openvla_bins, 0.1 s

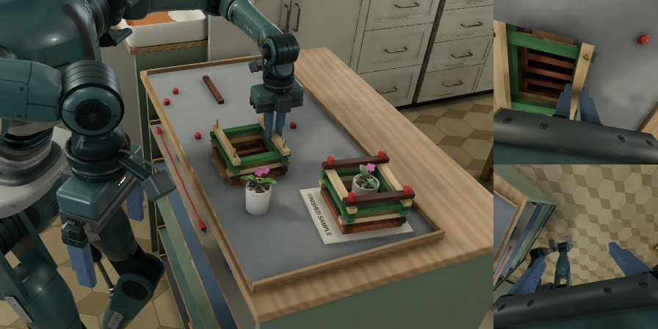R -168 97 665, -5 79 61, -31 57 -76, 110. L 62 -76 1235, -5 79 61, 93 -19 32, 15. Base. Camera 781, 5 -79 -61

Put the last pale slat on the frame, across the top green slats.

128 128 128 128 128 128 255 128 128 128 128 128 128 60 128 128 128
